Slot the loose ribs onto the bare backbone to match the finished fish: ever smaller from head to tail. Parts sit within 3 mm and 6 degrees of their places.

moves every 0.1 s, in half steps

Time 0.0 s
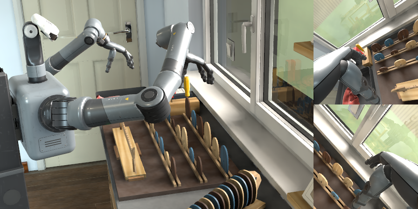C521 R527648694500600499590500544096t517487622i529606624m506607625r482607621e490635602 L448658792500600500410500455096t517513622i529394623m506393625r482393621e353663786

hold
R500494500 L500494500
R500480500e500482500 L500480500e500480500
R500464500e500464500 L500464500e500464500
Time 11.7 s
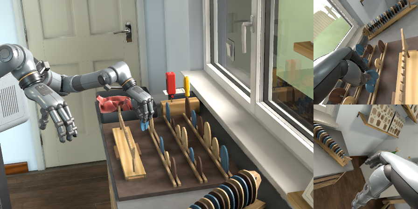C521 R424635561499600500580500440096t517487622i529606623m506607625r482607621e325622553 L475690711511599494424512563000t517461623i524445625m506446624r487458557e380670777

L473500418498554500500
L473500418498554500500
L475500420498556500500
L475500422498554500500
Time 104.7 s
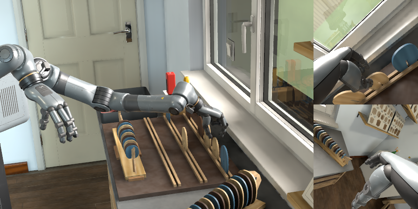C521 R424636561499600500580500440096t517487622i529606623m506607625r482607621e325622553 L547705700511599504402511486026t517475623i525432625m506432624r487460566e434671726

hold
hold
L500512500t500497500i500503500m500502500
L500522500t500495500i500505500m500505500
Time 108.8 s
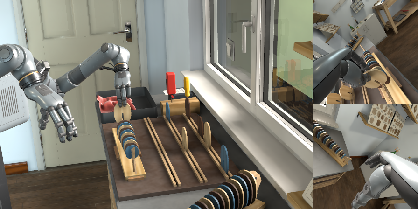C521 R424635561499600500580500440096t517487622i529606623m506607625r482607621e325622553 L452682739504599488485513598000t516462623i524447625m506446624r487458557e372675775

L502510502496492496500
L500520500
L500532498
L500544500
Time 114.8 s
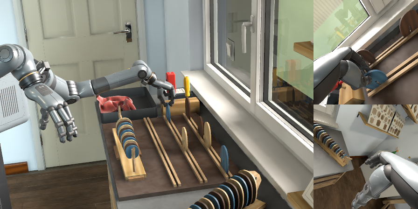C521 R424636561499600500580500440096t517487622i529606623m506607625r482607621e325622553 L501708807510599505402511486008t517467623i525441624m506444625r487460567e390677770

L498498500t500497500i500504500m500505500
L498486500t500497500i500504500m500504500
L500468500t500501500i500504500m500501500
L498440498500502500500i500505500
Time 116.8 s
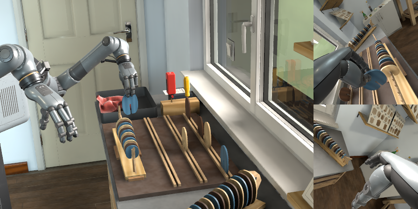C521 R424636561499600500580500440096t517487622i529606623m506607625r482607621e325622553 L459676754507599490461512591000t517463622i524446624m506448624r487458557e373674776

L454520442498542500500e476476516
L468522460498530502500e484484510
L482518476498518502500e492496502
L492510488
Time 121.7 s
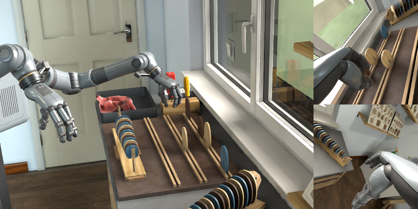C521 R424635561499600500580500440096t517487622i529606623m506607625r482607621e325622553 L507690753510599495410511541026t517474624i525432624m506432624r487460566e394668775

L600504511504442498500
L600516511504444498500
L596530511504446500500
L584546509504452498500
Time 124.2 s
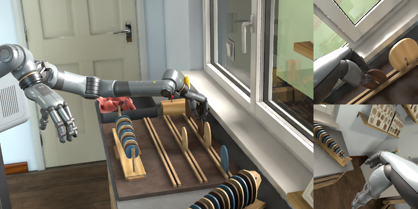C521 R424636561499600500580500440096t517487622i529606623m506607625r482607621e325622553 L536707756511599504402511486003t516463624i524443625m506444625r487460566e418668758

L488440500500506500500t505463482i499515493m500517491r500500497
L474418500500514500500t506462478i499518491m500519489
L450404498500526500500t506463479r500500497
L426400496500536500500i498519491r500500497
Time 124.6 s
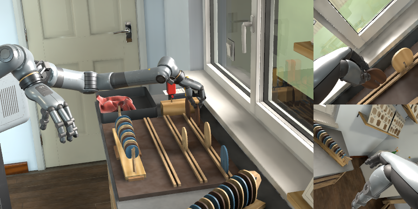C521 R424636561499600500580500440096t517487622i529606623m506607625r482607621e325622553 L532694756511599503401511494000t516459623i524443624m506444624r487460564e414663765

L408400495498546500500t506464480
L398404495498554500500r500500497
L394420495500558500500
L394442495500558500500
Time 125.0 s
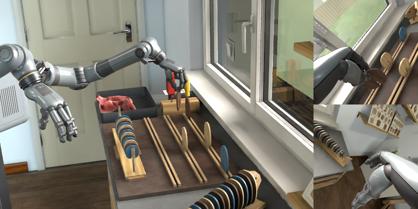C521 R424635561499600500580500440096t517487622i529606623m506607625r482607621e325622553 L509671754513599499407512534000t516459623i524443624m506444624r487460560e401662774

L394468495498556502500r500499498
L394488495498556502500
L394498495498556502500
L394502495498556502500r500499499
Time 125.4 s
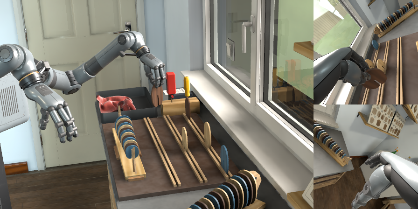C521 R424636561499600500580500440096t517487622i529606623m506607625r482607621e325622553 L486667753511599493428512568000t516459623i524443624m506444624r487459558e390667776

L394502495498558502500
L396502495500558500500e462512502
L398502495500554500500r500499499e448490516
L404504495498550502500e438466528
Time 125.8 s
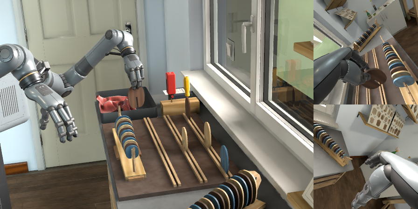C521 R424636561499600500580500440096t517487622i529606623m506607625r482607621e325622553 L464667751508599490462512592000t516459623i524443624m506444624r487458557e380670778

L424514496498540502500e440458528
L446528498498530502500e452476516
L470544498498518502500e470498502
L490552498e480514494
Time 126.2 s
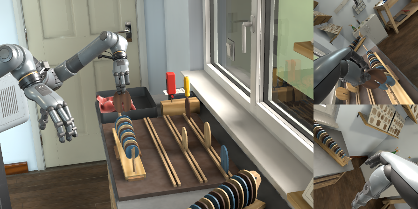C521 R424635561499600500580500440096t517487622i529606623m506607625r482607621e325622553 L451673750505599488484513598000t516459623i524443624m506444624r486457556e369665781

L498544500
L498528500
L498512500
hold
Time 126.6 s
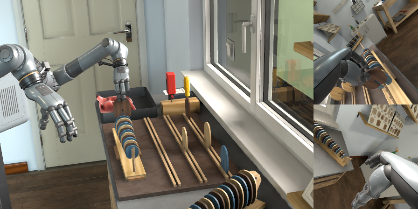C521 R424635561499600500580500440096t517487622i529606623m506607625r482607621e325622553 L451679750504599487484513598000t516459623i524443624m506444624r486457556e367667780

hold
hold
L500504502498504504500
L500508504498508508500
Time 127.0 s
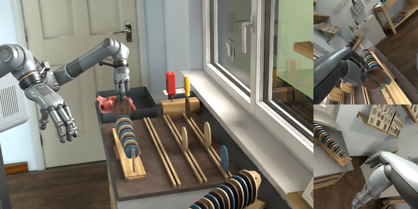C521 R424635561499600500580500440096t517487622i529606623m506607625r482607621e325622553 L450680750502599487486514598000t516459623i524443624m506444624r486457556e368667780

L502520504498506506500
L502534500
L500544500
L500550498
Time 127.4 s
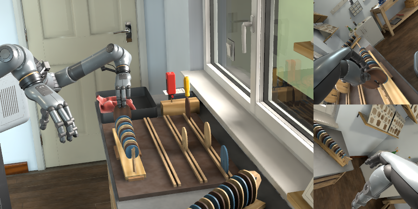C521 R424636561499600500580500440096t517487622i529606623m506607625r482607621e325622553 L451688751500599486488514598000t516459623i524443624m506444624r486457556e368669779

L500546498
L500536500
L500524500
L500512500
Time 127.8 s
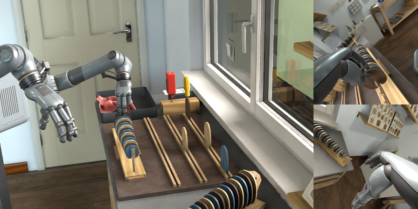C521 R424636561499600500580500440096t517487622i529606623m506607625r482607621e325622553 L451695751499599486488514598000t516459623i524443624m506444624r486457556e367671778

hold
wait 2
L500502500t503481492i499510496m500510495
L500504500t499500500i500501500m500501500
Lt500501500i500499500m500499500
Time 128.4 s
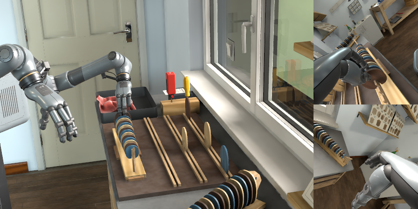C521 R424635561499600500580500440096t517487622i529606623m506607625r482607621e325622553 L451696751500599486488514598001t516461623i524442624m506444625r486457556e366672778

Lt500501500i500498500m500498500
L500498500t500501499i500498499m500498499
L498496502t500502500i500497500m500498500
L498492504t500503499i500496500m500496499
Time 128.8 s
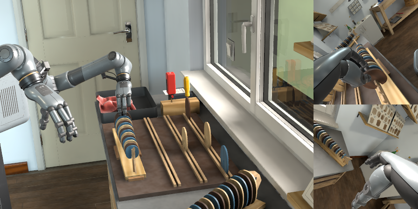C521 R424636561499600500580500440096t517487622i529606623m506607625r482607621e325622553 L451696751500599486488514598006t516463623i525440624m506441625r486457556e366672778

L498490504t500503500i500497500m500498500
L500492502t500503500i500499500r500502504
Li500502500r500501505
Lt501502500r500500506
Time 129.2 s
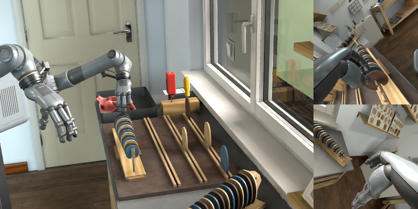C521 R424635561499600500580500440096t517487622i529606623m506607625r482607621e325622553 L450694751500599486488514598011t516466623i525438624m506439624r487459559e367671778

Lr500501506
L500498500t501504500i500497500m500497500r500501505
L500490500t500507500i501493500m500493500
L500480500r500500502
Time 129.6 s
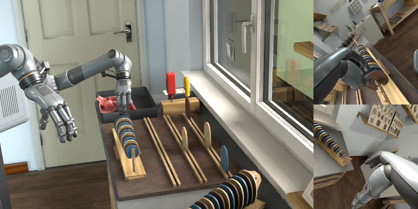C521 R424636561499600500580500440096t517487622i529606623m506607625r482607621e325622553 L450693751500599486488514598017t517470623i525436624m506436624r487460566e367671778

L502476500500498500500t500505500
L506478498500494500500
L518486492500486500500
L534496484500476500500e508496502
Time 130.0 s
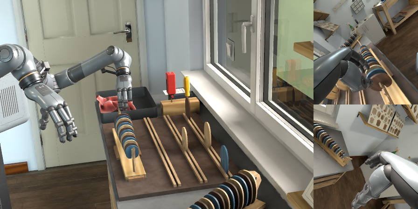C521 R424635561499600500580500440096t517487622i529606623m506607625r482607621e325622553 L453689751501599486482514597026t517474623i525432624m506432625r487459567e368670779

L554500476502464500500
L568500470502452500500
L576500466502446500500
L580500465502444500500
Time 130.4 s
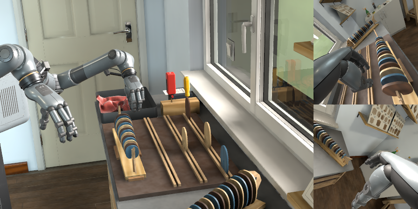C521 R424635561499600500580500440096t517487622i529606623m506607625r482607621e325622553 L464689746504599488456513589026t517475623i525432624m506432625r487459567e372670779

L582500465502444500500
L580500465502444498500
L580500463504442498500
L580500463504442498500
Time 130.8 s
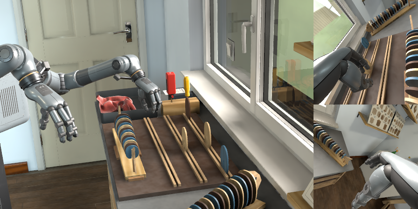C521 R424635561499600500580500440096t517487622i529606623m506607625r482607621e325622553 L484689737508599493420510559026t517475623i525432624m506432625r487459567e380668779

L582498463502444498500
L582502465502444498500
L582514465504442498500
L582528465504444498500
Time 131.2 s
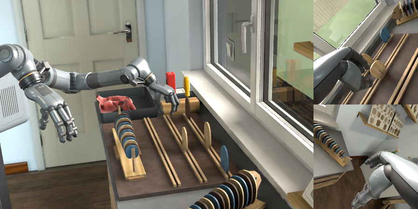C521 R424635561499600500580500440096t517487622i529606623m506607625r482607621e325622553 L502690730510599499403510522026t517475623i525432624m506432625r487459567e396667774

L574544468502450498500
L564554472502456498500
L544546480502468498500
L526530488502480498500
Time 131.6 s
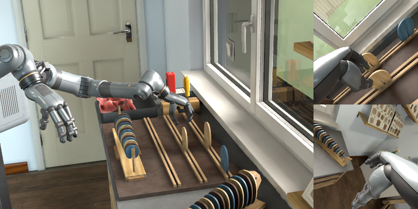C521 R424636561499600500580500440096t517487622i529606623m506607625r482607621e325622553 L515699724510599503401510492026t517475623i525432624m506432625r487459567e409670765

L510516496
hold
L500500500
hold
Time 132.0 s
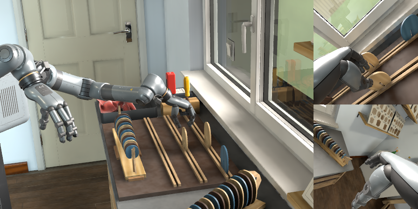C521 R424635561499600500580500440096t517487622i529606623m506607625r482607621e325622553 L517702723511599504402511487026t517475623i525432624m506432625r487459567e411671763

L500502498t500498500i500501500m500503500
L500510496500498500500t500495500i500504500m500505500
L500518496m500505500
L498522498i500504500m500505500
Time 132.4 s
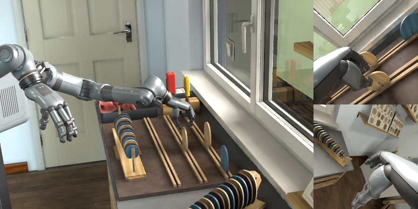C521 R424636561499600500580500440096t517487622i529606623m506607625r482607621e325622553 L517704723511599504402511486020t517472623i525434624m506435625r487459567e411672763

L498520500t500497500i500504500m500505500
L500512500t500497500m500505500
L500504500t500497500i500504500m500505500
Lt500497500i500504500m500505500
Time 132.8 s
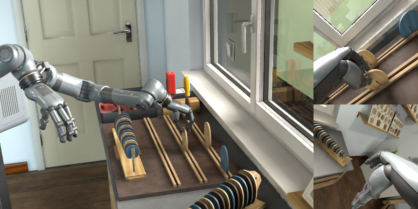C521 R424636561499600500580500440096t517487622i529606623m506607625r482607621e325622553 L517707723511599504402511486011t517468623i525439624m506442625r487459567e410673762

Lt500497500i500504500m500505500
Lt500497500i500504500m500505500
L500498500t500496500i500504500
L500486500t500501500i500504500m500500499
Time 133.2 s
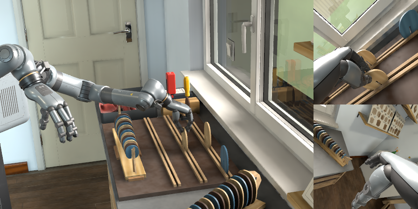C521 R424636561499600500580500440096t517487622i529606623m506607625r482607621e325622553 L517707723511599504402511486004t517466624i524444624m506446625r487459567e410673762

L498468502500502500500i500504500m500500499
L492440506500506500500t500493498i500502499m500505498
L480418510500512500500t502476492i499508496m500512495r500500498
L460406518500526500500t505464483i499514493m500518491r500500497
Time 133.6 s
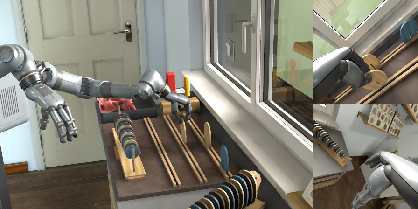C521 R424636561499600500580500440096t517487622i529606623m506607625r482607621e325622553 L515695724511599504401511490001t517465623i524446624m506448625r487459566e410669765

L442402528500538500500t505462480i499518491m500519488
L428400536500546500500i498519491r500500497
L418404541498552500500t505464481r500500497
L416420543498556500500
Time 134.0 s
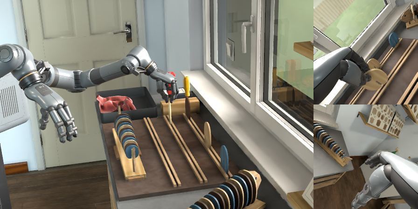C521 R424635561499600500580500440096t517487622i529606623m506607625r482607621e325622553 L501674731512599500403512523000t517462623i524445624m506448625r487459562e398665774

L416442541500556500500r500500497
L416468541500556500500
L418488543498556502500
L418498543498556502500m500520488r500499497
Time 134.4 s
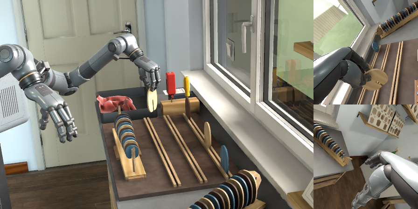C521 R424636561499600500580500440096t517487622i529606623m506607625r482607621e325622553 L483665740512599494421513560000t517462623i524445624m506448625r487459560e387669776

L418500543500558502500
L418502543500556502500
L418502543498556502500
L420502541498554502500r500499499e466484514
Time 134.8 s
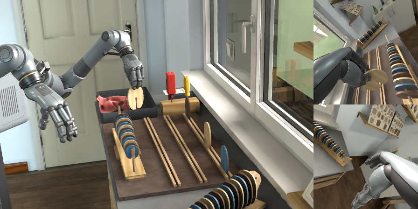C521 R424636561499600500580500440096t517487622i529606623m506607625r482607621e325622553 L464665748508599490453513587000t517463623i524446624m506448625r487458557e380672776

L426506538498552502500e456462526
L438518530500542502500e456464522
L456532522500530502500e460474516
L476546512498516502500e464482510
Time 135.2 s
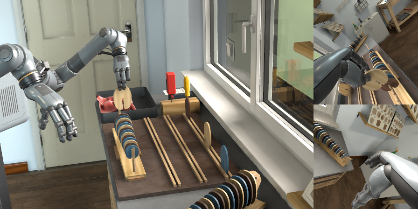C521 R424635561499600500580500440096t517487622i529606623m506607625r482607621e325622553 L452668754505599488480512597000t517463623i524446624m506448625r486457556e371666781

L492552504498506502500e474498502
L498544502500502502500e486506496
L500528500
L500512500
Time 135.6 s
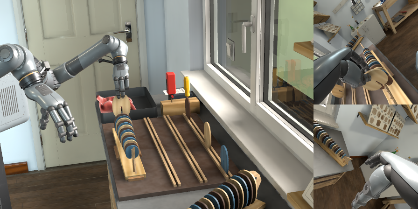C521 R424635561499600500580500440096t517487622i529606623m506607625r482607621e325622552 L450678756503599487485513598000t517463623i524446624m506448625r486457556e367666781

hold
hold
L498502500500510498500
L496508498500516496500
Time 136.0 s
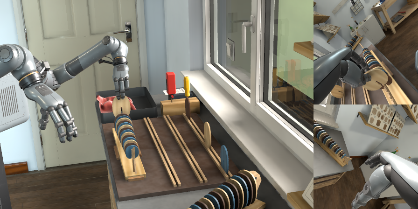C521 R424636561499600500580500440096t517487622i529606623m506607625r482607621e325622552 L449679756503599487488513598000t517463623i524446624m506448625r486457556e367666780

L498520498500512496500
L500534500m500520487
L500544500
L500550500
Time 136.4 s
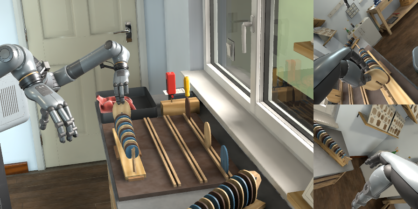C521 R424636561499600500580500440096t517487622i529606623m506607625r482607621e325622552 L449686755504599487493513599000t517463623i524446624m506448625r486457556e367669779

L500548500
L500538498
L500524500
L500512500
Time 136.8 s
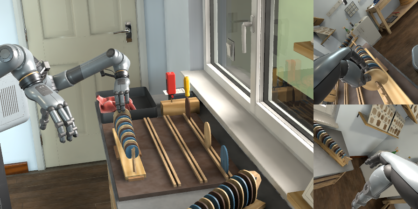C521 R424636561499600500580500440096t517487622i529606623m506607625r482607621e325622552 L449694756504599487493513599000t517463623i524446624m506448625r486457556e365671778

hold
L500502500
hold
hold
L500500500t504473488i499514494m500516490
